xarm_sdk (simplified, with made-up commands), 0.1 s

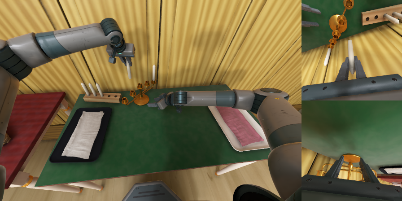R 660 -68 59, 55 50 -67, -67 74 0, 60. L 781 74 297, 56 -10 -82, 18 98 0, 19. Base. Camera 136 -8 640, 68 -6 -73, -9 -100 0
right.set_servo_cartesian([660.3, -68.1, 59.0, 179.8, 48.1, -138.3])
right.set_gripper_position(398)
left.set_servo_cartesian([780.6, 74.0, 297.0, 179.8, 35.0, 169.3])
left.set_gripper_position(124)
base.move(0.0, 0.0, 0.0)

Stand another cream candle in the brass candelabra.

right.set_servo_cartesian([660.3, -68.3, 58.8, 179.8, 48.1, -138.3])
left.set_servo_cartesian([779.5, 8.8, 296.3, 179.8, 34.9, 165.3])
left.set_gripper_position(65)
